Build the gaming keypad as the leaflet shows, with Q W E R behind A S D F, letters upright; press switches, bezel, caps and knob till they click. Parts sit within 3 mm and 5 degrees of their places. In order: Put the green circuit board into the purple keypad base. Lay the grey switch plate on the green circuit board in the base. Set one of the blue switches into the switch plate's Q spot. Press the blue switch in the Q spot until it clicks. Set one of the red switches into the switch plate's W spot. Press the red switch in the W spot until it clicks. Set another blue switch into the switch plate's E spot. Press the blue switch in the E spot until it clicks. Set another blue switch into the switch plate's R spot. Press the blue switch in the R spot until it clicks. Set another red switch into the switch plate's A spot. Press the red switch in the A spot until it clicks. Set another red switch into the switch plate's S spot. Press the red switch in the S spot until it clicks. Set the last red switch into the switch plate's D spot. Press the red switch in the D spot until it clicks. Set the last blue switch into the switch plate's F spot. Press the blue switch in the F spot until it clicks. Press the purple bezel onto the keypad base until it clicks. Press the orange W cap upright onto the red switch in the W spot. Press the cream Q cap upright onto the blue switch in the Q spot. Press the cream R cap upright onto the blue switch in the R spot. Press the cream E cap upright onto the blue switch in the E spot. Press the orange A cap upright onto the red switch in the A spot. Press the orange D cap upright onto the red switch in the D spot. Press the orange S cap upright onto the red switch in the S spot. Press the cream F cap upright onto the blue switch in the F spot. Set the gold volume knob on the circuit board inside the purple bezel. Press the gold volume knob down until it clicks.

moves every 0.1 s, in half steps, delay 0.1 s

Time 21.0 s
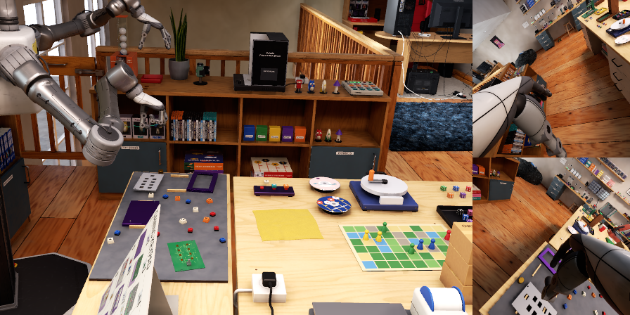C523 R427656683500600500598500518011t517531622i518569624m507547580r489544571e401641596 L413599792500600500407500464104t509510633i525388635m506387635r489387631e327583837

R524508403500528500500
R529510386500532500500
R533510381499534499500e445472415
R533512381499534499500
R533512384499534499500
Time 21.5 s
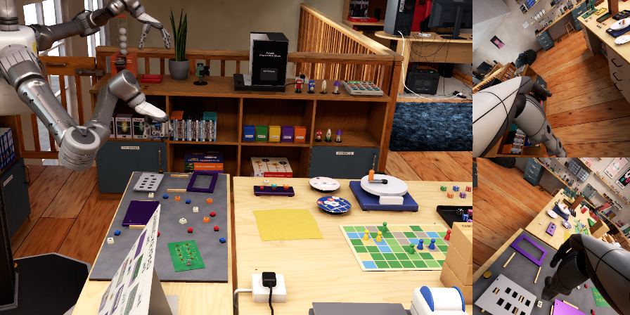C523 R435659655499600501600501490011t517531622i518569624m507547580r489544571e389637577 L413598792500600500407500464104t509510633i525388635m506387635r489387631e327583837

R533514384499534499500
R533514381499534499500
R532516380499534499500e448472453
R532516383499534499500e456474462
R533516384499534499500
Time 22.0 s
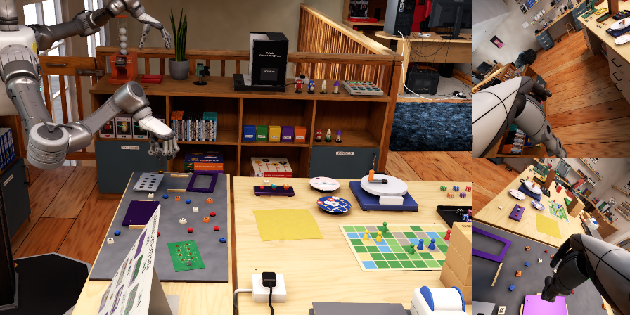C523 R444663623499600501592501461011t517531622i518569624m507547580r489544571e373630561 L413599792500600500407500464104t509510633i525388635m506387635r489387631e327583837

R532518383499534499500
R532520383499534499500
R532522383497534497500e478496488
R532522383497534497500e487496493
R532524383497534500500e494500497
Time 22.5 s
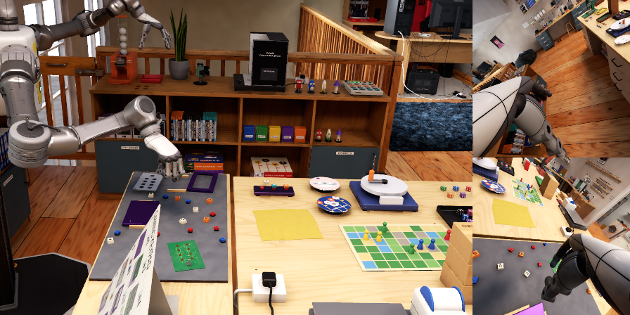C523 R454669592500600501576501435011t517531622i518569624m507547580r489544571e363626554 L413599792500600500407500464104t509510633i525388635m506387635r489387631e327583837

R532526385499534499500e501504501
R532530385499534499500e507510507
R532532385497534497500e515512511
R531536387497534497500e519514515
R529542388499532499500
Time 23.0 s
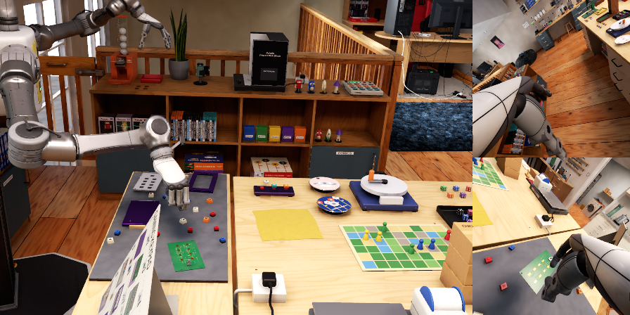C523 R463677561500600501552501415011t517531622i518569624m507547580r489544571e363626554 L414599792500600500407500464104t509510633i525388635m506387635r489387631e327583837

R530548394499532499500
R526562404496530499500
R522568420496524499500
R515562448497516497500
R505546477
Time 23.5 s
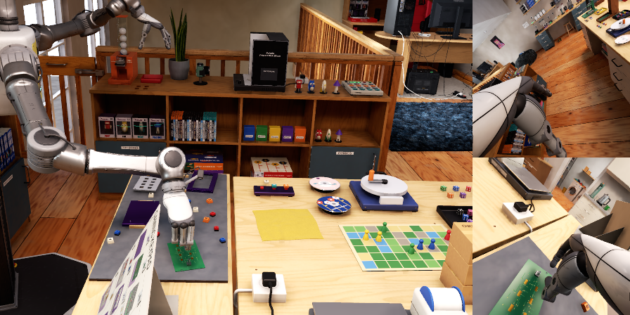C523 R470692535499600501529501404011t517531622i518569624m507547580r489544571e372633561 L414599792500600500407500464104t509510633i525388635m506387635r489387631e327583837

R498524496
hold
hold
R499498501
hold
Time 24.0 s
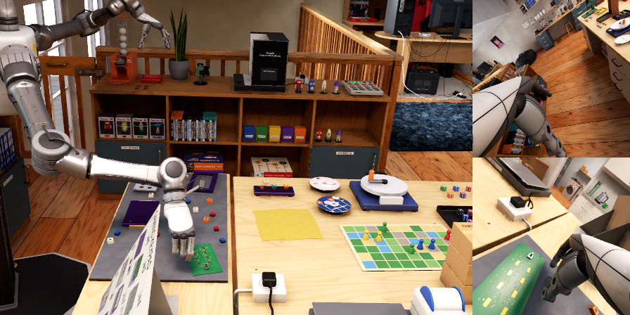C523 R470697534501600500528500404011t517531622i518569624m507547580r489544571e373636564 L413599792500600500407500464104t509510633i525388635m506387635r489387631e327583837

R499496501
R501484501
R510474498
R538478489500502500500
R564492480
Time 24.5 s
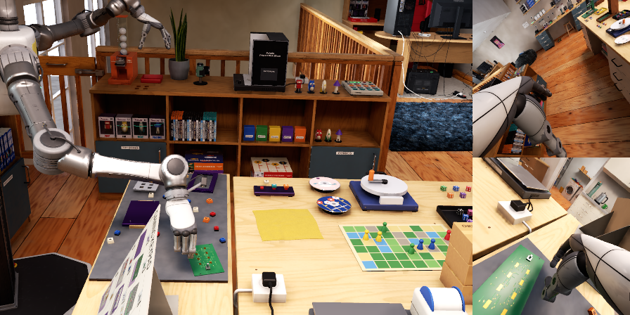C523 R472695533501600500527500404011t517531622i518569624m507547580r489544571e375635564 L413598792500600500407500464104t509510633i525388635m506387635r489387631e327583837

R559508483499500501500
R535518491
R513514498
hold
hold
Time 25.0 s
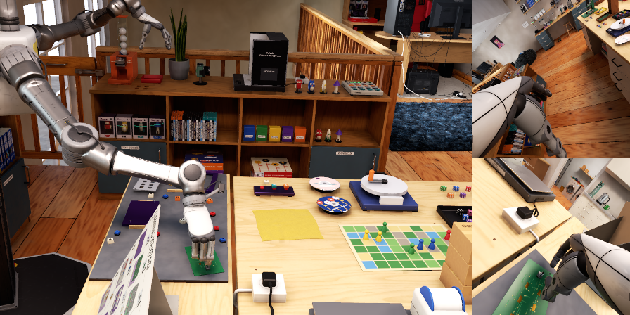C523 R484697530499600500527500404011t517531622i518569624m507547580r489544571e390634576 L414599792500600500407500464104t509510633i525388635m506387635r489387631e327583837

hold
R499498501
hold
R501504501t500503500i500497500
R507520504501500499500t501504500i500495500
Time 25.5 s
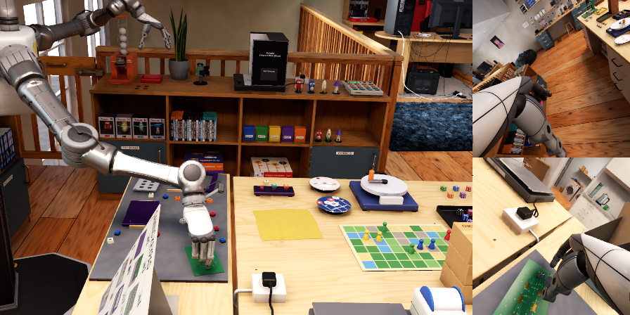C523 R484697530500600500527500404010t517531622i518569624m507547580r489544571e390634576 L414599792500600500407500464104t509510633i525388635m506387635r489387631e327583837

R509528505t501504500i500495500
R506526505t501504500i501495500
R500518503t501504500i501495500
Rt501504500i501495500
Rt501504500i500495500
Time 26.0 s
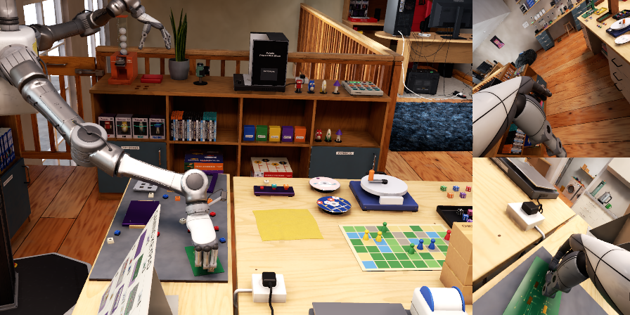C523 R486704530500600501527501404002t517537622i519563624m507547580r489544571e394636582 L414599792500600500407500464104t509510633i525388635m506387635r489387631e327583837

Rt500499500i500499499
Rt500504498i500495497m500500499r500500499
Rt501509497i502492495m500500496r500500497
Rt501512496i502489495
Rt501512496m500500496r500500497
Rt501512495m500500497r500500497
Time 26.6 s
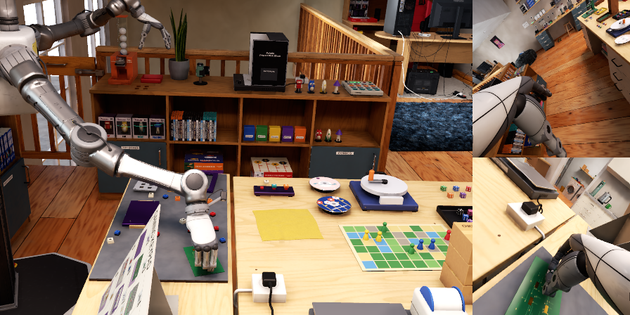C523 R486704530500600500527500404000t518538622i520560623m507547577r489544569e394636582 L414599792500600500407500464104t509510633i525388635m506387635r489387631e327583837

R496492502t501512495m500500497r500500497
R496480502t501512495m500500497r500500497
R486468512500502500500t501512495m500500497r500501497
R469458531500504500500e454496450
R451458547500506500500t501512495m500500497r500501497
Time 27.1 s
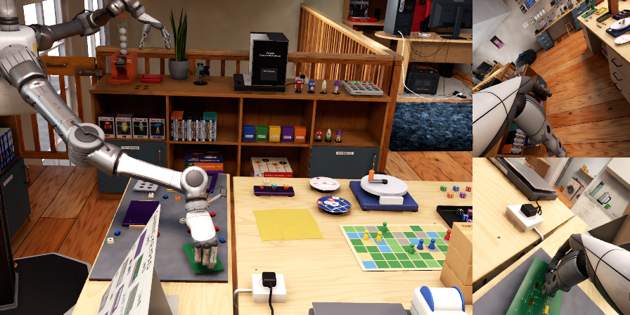C523 R485701531500600500526500404000t518538623i520560624m507547572r489544564e392636579 L414599792500600500407500464104t509510633i525388635m506387635r489387631e327583837

R440466559501506501500
R439476563501506501500
R439482566501508501500t501512495m500501498r500501498
R438488568503508503500
R438490568503508503500e466512487
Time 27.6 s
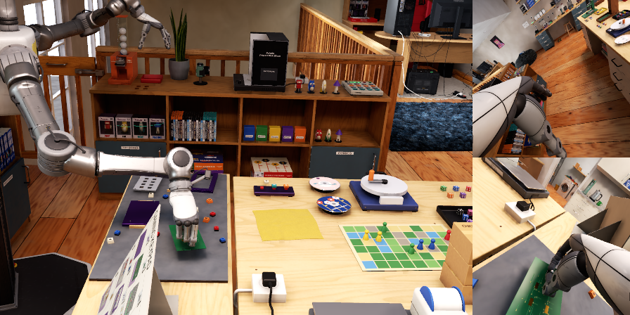C523 R473693544501600499522499402000t518538623i520560624m507547569r489545562e375638566 L413598792500600500407500464104t509510633i525388635m506387635r489387631e327583837

R438492565501508501500e468512490
R436492566501508501500e472518496
R438496568503508503500e475524501
R438498568503508503500e479526505
R438498568501508501500e481528509
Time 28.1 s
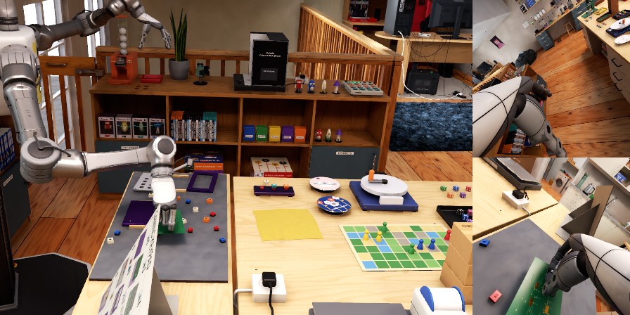C523 R455692564501600500514500401000t518538623i520560624m507548568r489546560e365642563 L413599792500600500407500464104t509510633i525388635m506387635r489387631e327583837

R438500568500510503500e482532513
R438502568500510503500e486530515
R438504568501508501500e495492493
R439506566501508501500e511448470
R442508563503508503500e524432468
